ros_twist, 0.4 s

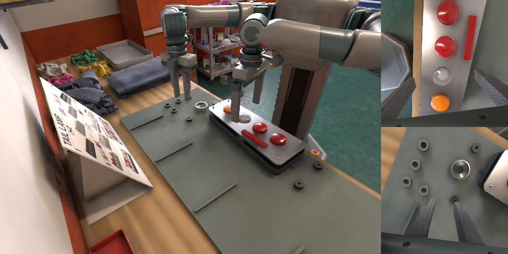R 675 -241 112, 0 0 -100, -5 100 0, 40. L 621 6 112, 0 0 -100, 100 -4 0, 128. Base. Camera 1211 284 546, -58 -53 -62, -64 77 -7

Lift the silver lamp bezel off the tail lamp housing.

right_twist: {linear: {x: 0.000, y: 0.000, z: 0.000}, angular: {x: 0.00, y: 0.00, z: 0.00}}
right_gripper: {position: 0.040}
left_twist: {linear: {x: 0.001, y: -0.011, z: -0.002}, angular: {x: -0.01, y: 0.00, z: -0.29}}
left_gripper: {position: 0.128}
cmd_vel: {linear: {x: 0.000, y: 0.000}, angular: {z: 0.000}}
